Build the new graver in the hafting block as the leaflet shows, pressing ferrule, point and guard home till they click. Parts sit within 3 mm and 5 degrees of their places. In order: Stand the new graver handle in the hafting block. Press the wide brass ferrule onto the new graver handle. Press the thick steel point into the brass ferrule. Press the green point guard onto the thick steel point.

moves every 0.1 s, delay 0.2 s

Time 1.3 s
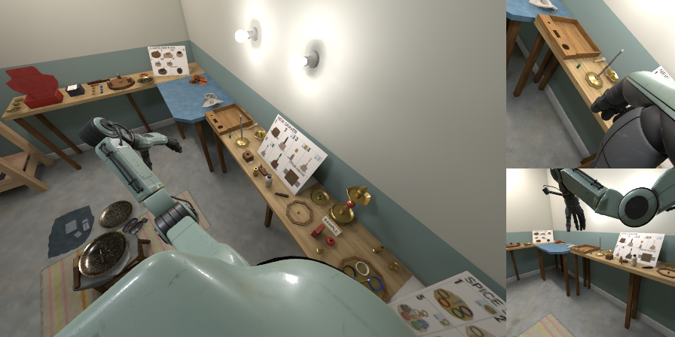C551 R401635378500600501549499587115t519487648i527625649m505626650r484626645e445621298 E541550

hold
R500502500
R500508500e500508500
R500516500e500517500
R500522500e500522500
R500526500e501524499
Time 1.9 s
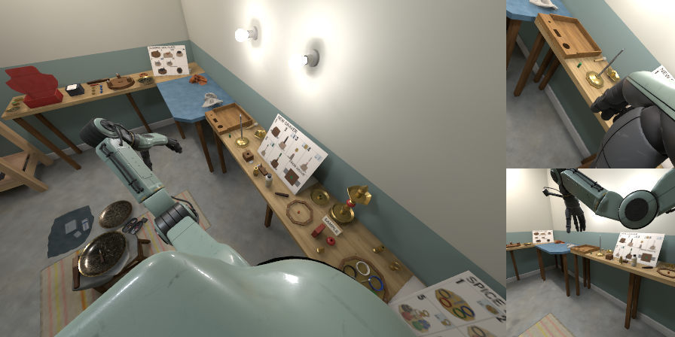C551 R401635378500600501549499587115t519487648i527625649m505626650r484626645e445621298 E541550

R501525500e501523499
R501521499e501521500
R500518500e500519500
R500519500e500520500
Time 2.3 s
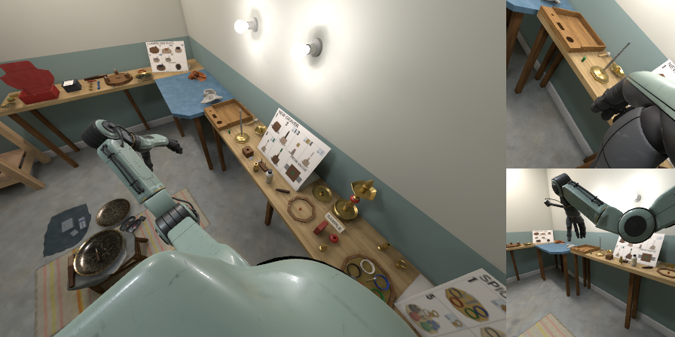C551 R401637378500600501549500587115t519487648i527625649m505626650r484626645e445622298 E541550

R500520500e500520500
R500518500e500519500
R500513500e498517501
hold
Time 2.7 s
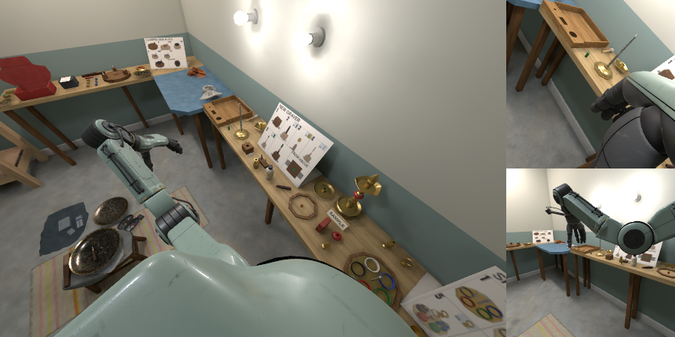C551 R401637378500600501549500587115t519487648i527625649m505626650r484626645e445621298 E541550

hold
hold
hold
hold
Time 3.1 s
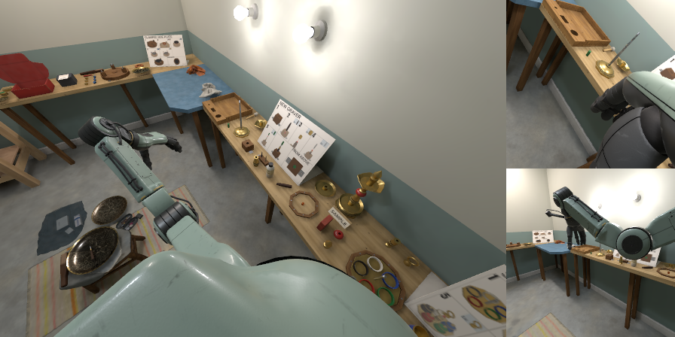C551 R401635378500600501549499587115t519487648i527625649m505626650r484626645e445621299 E541550

hold
Ri499500500m500492500r500498500
Ri496500500m500469494r500477500
Ri494500499m501440472r501439484
Ri494500499m502438446r502427449
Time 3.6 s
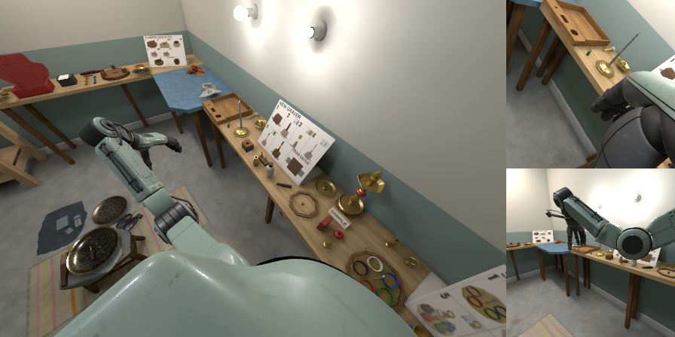C551 R401635378500600501549499587113t519487648i526625649m505615649r484620646e445621299 E541550

Rr502449438
Rr502482452
Rm501497492r501501483
Rm501499493r501500494
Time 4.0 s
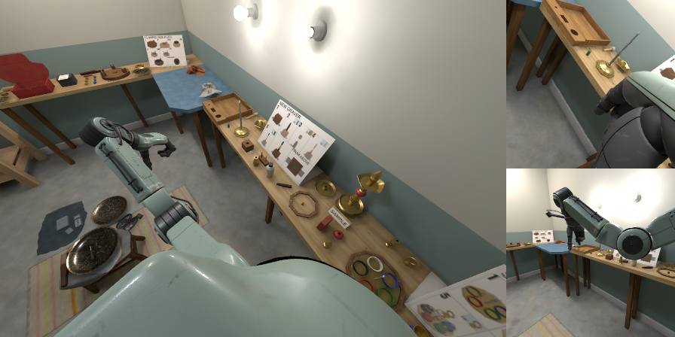C551 R401635378500600501549499587083t519487647i520625648m507553596r486548586e445621298 E541550

hold
hold
hold
hold
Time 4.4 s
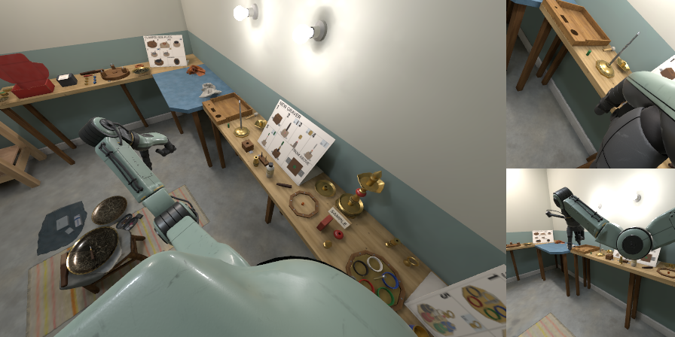C551 R401635378500600501549499587082t519487647i520625648m508552590r487548580e445621299 E541550

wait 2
R505499502500499500500t500503501i499490502
R512500505501498500500t500507501i499486502
R523506511501497499500t500510501i500485501
R533512514501496498500t500511500i500488500
R541516514501495497500t500510500i500489499
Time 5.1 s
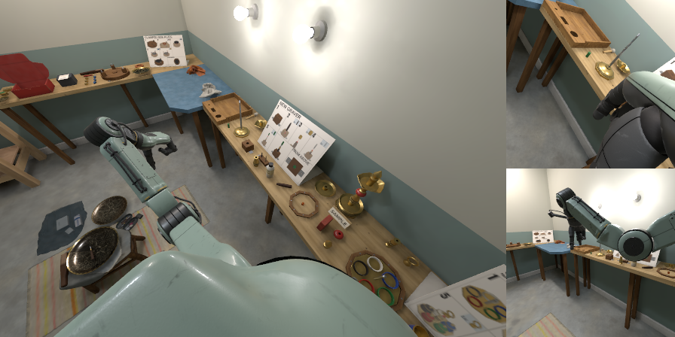C551 R406636380501600502547498588069t520494649i519611650m508552590r487548580e448624299 E541550

R546516512501496496500t500510500i500489493
R549514508500497496500t500510500i501489488
R550512504500498495500t500510496i502491483
R550510501499499494500t500511489i502491487
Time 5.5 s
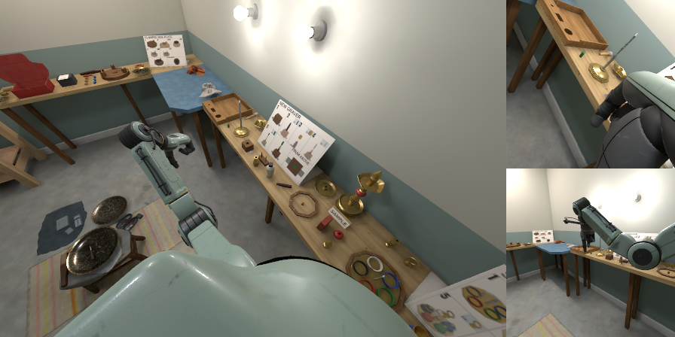C551 R426642386506600503541495591048t520506649i520596643m508552590r487548580e460634299 E541550

R550508499499500493500t501511484i502491493
R551507498499501493500t502509484i502490498
R551507497499501493500t502509490i501494500
R551507496498501492500t501509495i500496500
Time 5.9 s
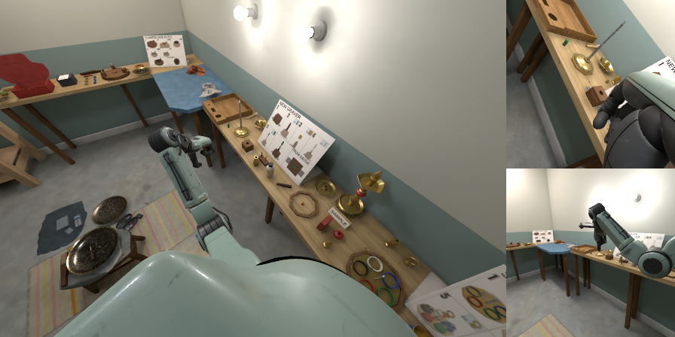C551 R450646385515599502540493592028t521520634i523584631m508552590r487548580e471642297 E541550

R551507496498501492500t500508499i500499500
R550507496499501493500t500502501i501494498m500500499r500500498
R550507496499501493500t500494500i500499500m499500500r500500499
R550507496498502492500t500497499m499500500
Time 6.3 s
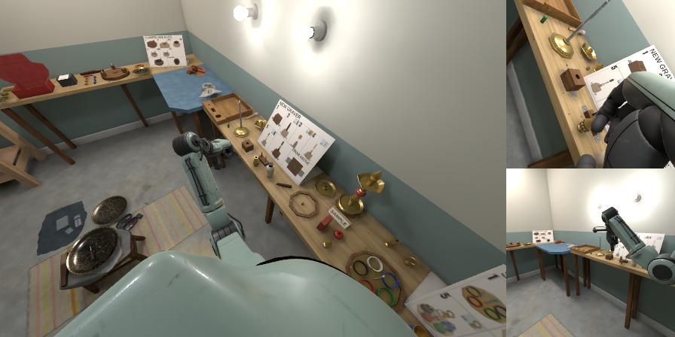C551 R473649384525597499540490591017t522529629i523580630m508552589r487548580e481648294 E541550

R551507496498502492500t500502499m500500501r500500501
R550507495499502492500
R550509494499502492500t500505500
R550509495499502492500t501504499i501496499m500500499
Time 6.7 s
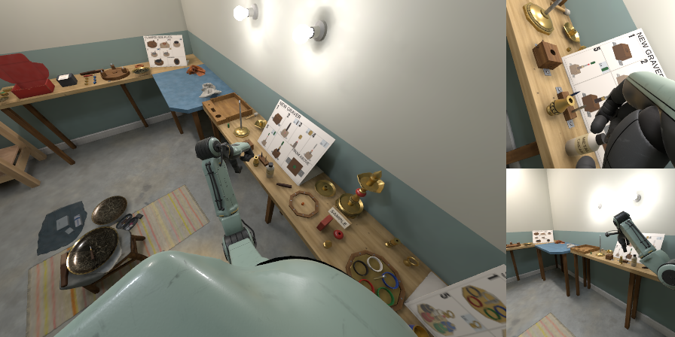C551 R496653381536593496541488591018t522529629i523580631m508552590r487548580e490653290 E541550

R550511496498502492500t501510496i502490495m500500496r500500497
R549513496499502493500t500502500i500501500m500501500r499500500
R548515497499502493500m500500501
R545520497499502492500r500500502
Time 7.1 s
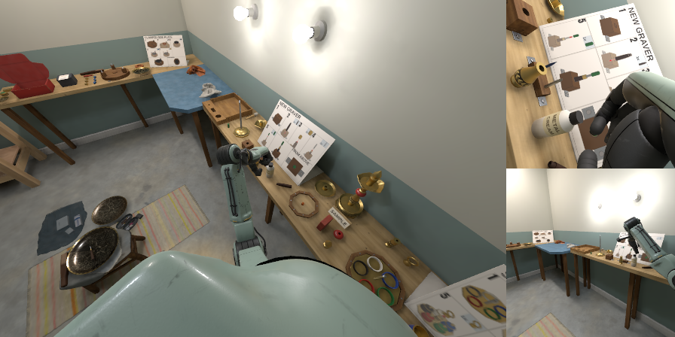C551 R519657379546589493542486590007t523536627i524573628m508552587r487548578e499657285 E541550

R540524498500502492500
R529525499500501494500
R518524499
R509520500500500498500
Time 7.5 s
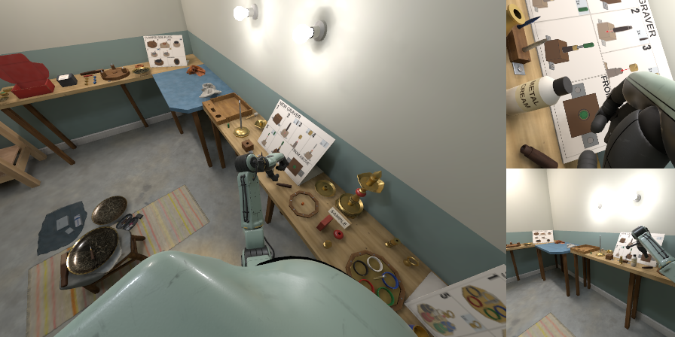C551 R537667378554584490543483589014t522533629i523580631m508552589r487548580e504660278 E541550

R503513500
R500506500
R499502500501500500500
hold
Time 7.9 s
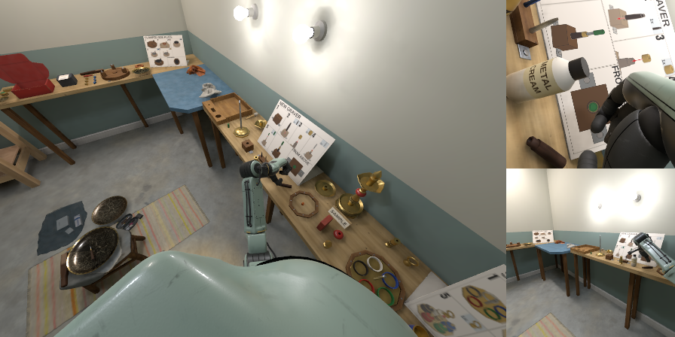C551 R539673378556583490542482589014t522533629i523580631m508552589r487548580e505661276 E541550

hold
R500505500
R501511501
R501518501
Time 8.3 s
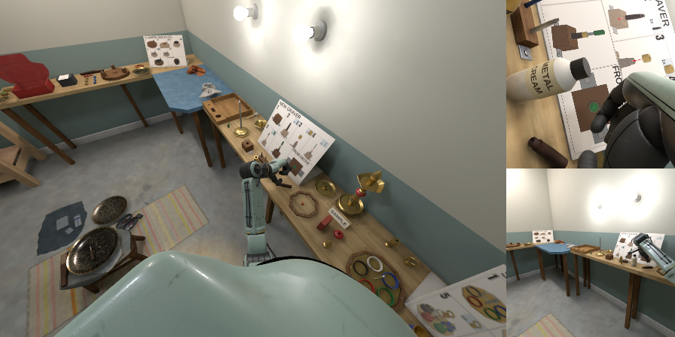C551 R539674378555583490543482589014t522533629i523580631m508552589r487548580e505661275 E541550

R501524501
R502524501
R502521501
R501519501
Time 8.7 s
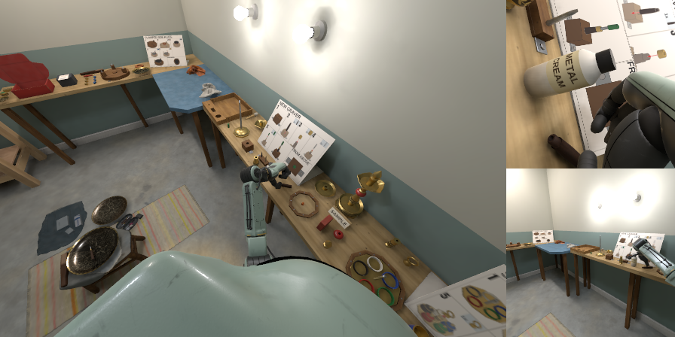C551 R540684379556583490543482589014t522533629i523580631m508552589r487548580e505662273 E541550

R501517500
R501512500
R500508500
R500504500
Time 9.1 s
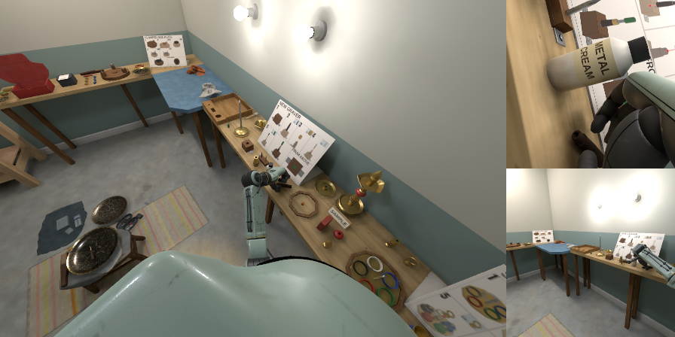C551 R540691379556583490543482589014t522533629i523580631m508552589r487548580e506663271 E541550

hold
Rt502499501
hold
Rt502501501i500498500
Rt501504501i500495500
hold
Ri500495500
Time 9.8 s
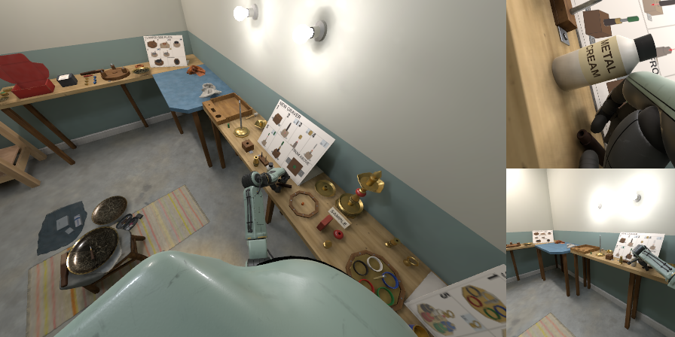C551 R540691379555583490543482589012t521534628i523579631m508552589r487548580e506663271 E541550

Ri501495500
Rt502501501i501495500
Rt502502501i501495500
Rt502503500i501495500
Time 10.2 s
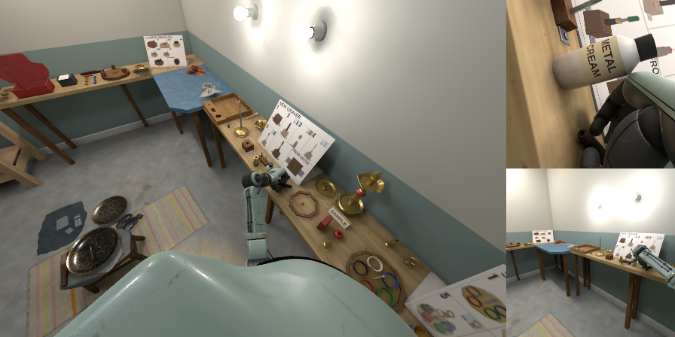C551 R540692379555583491543482589005t521538628i524573631m508552589r487548580e506663271 E541550

Rt502500500i500498499
Rt502504498i501495497m500500498r500500497
Rt502508496i501491494m500500496r500500496
Rt503510496i502490494
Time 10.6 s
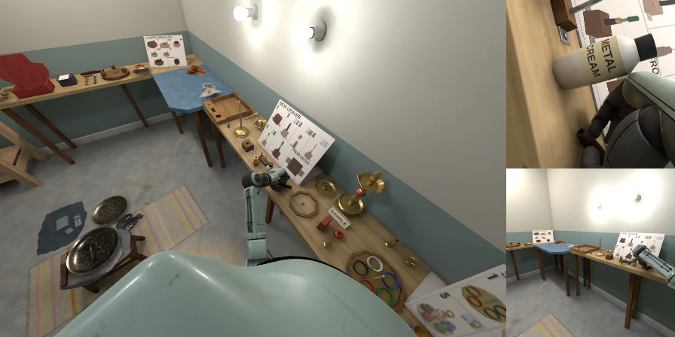C551 R540692379555583491542482589003t521538628i525570631m508552589r487548580e506663271 E541550

Rt503511496i502488494m500500496r500500496
Rm500500496
Rm500500496r500500497
Rm500500496r500501497
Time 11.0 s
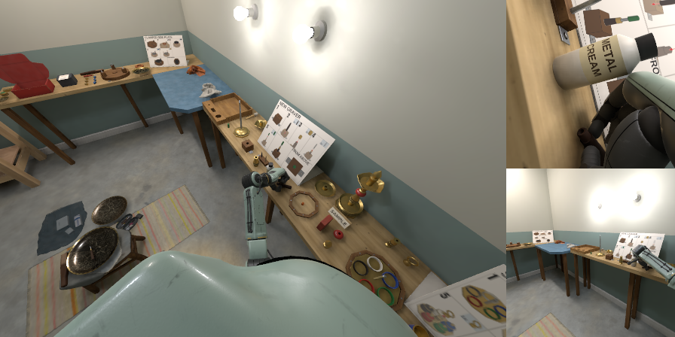C551 R540692379555583491542482589003t521539628i525569631m508552585r487548575e506663271 E541550

hold
R500500500m500500496r500501497
R500495500
R500487500500501501500t502510496i502490494m500501497r500501497
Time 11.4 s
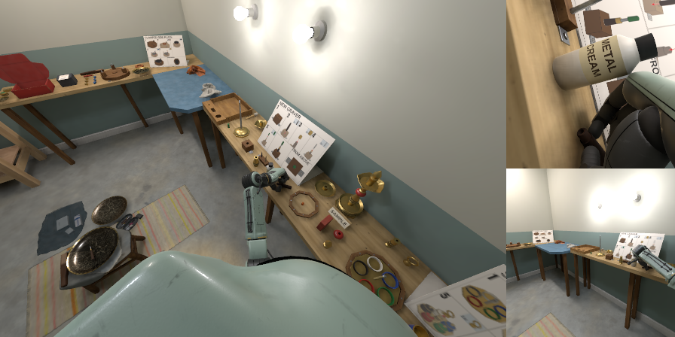C551 R540692379555583491542482589003t521539628i524569631m508552580r487549572e506663271 E541550

R499474500501502504500t501506497i501493496m500501498
R499465500502504508500t500505498i501494497m500501498r500501498
R497466500503506512500t500506498m500501499r500502499
R494470501505507514500t501507497i502493496
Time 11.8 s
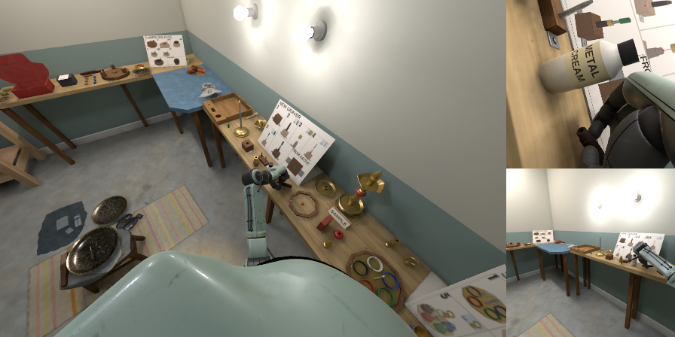C551 R540684379551585490545483588003t522539628i524569631m508553576r487550568e506662274 E541550

R491474503506508515500t501508497i502492495
R488476504506509515500t501507497i501493496
R485478505507509514500t501506498i501494497r500500499
R483480507508508514500
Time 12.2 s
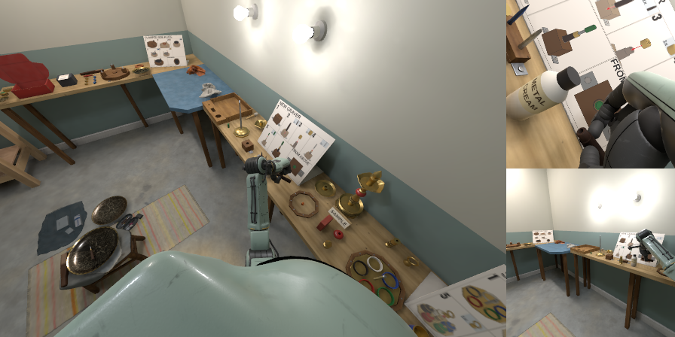C551 R536671380531595494558487580003t522539628i525569631m508554576r487552568e507659281 E541550

R481483508508508513500t501505498i501494497
R480485509508509513500
R479487510509508513500t500505498
R479488511510508512500
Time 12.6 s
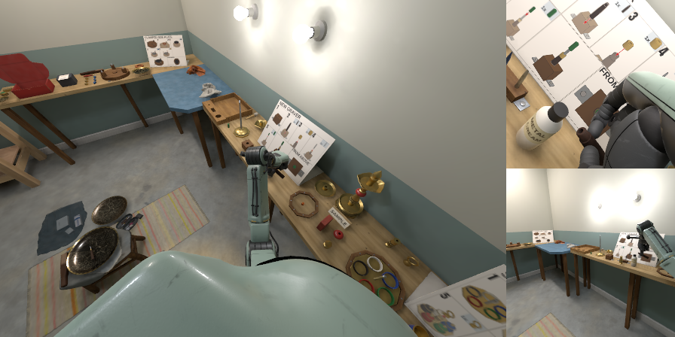C551 R527663383510599503570490570004t522539628i525569631m508554576r487552567e506657286 E541550

R479491512511509511500t500506498i501493496r500500501
R480492513511509511500i501494496
R481494514512508511500t501507498i502492496
R480494515512508511500t501508497i502491495
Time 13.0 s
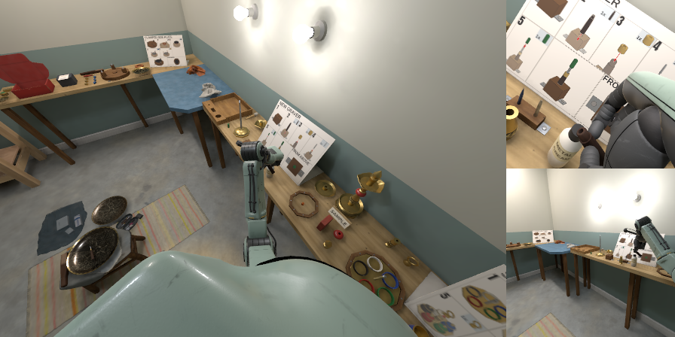C551 R517658389494598519581494559004t521539628i524569631m508554576r487552567e504656288 E541550

R480495516512509510500t501509496
R480496518513509509500t501506498i501494497r500500499
R480497518514508509500t501507497i501492496
R481497519514508509500t501508497i501491495
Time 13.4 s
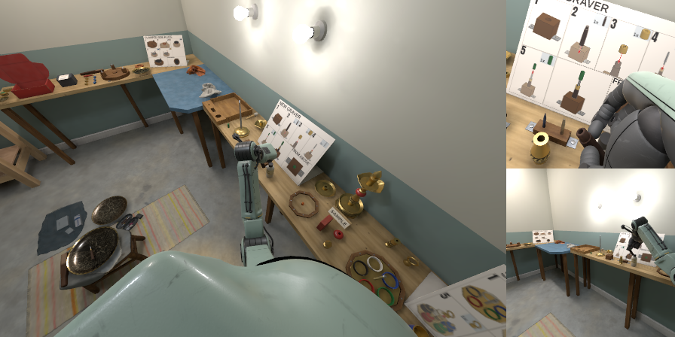C551 R507655397482590539588497546003t521539628i525569631m508554576r487552568e501656288 E541550

R482499520513509508500t501509496i502490494
R484501521514509507500t501508497i502491495
R486504521514509507500t501509496i502490494
R489507520514509507500t501510496i501489494
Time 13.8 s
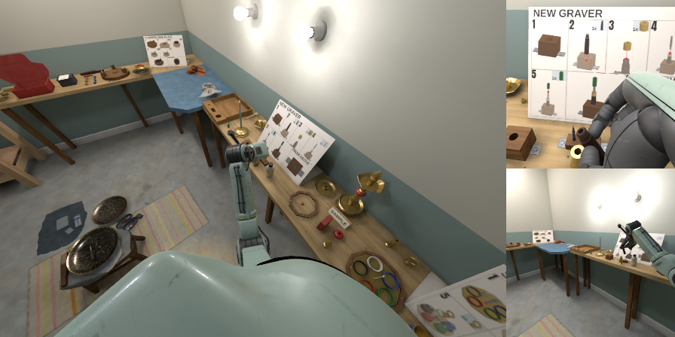C551 R499654407478578559594501534003t521539628i525569631m508554576r487552567e498656287 E541550

R493511521514509507500t501512495i501488493r500500501
R496515521513509506500i502488493
R497516521511507505500
R499516520509505503500
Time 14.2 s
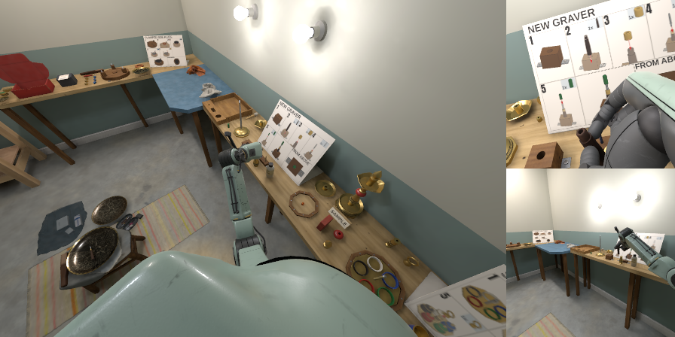C551 R494657418480561577598505521003t521539629i524569631m508554576r487552567e496655288 E541550

R501512515505503502500
R501507509
R501502504
Rt502508497i502491495
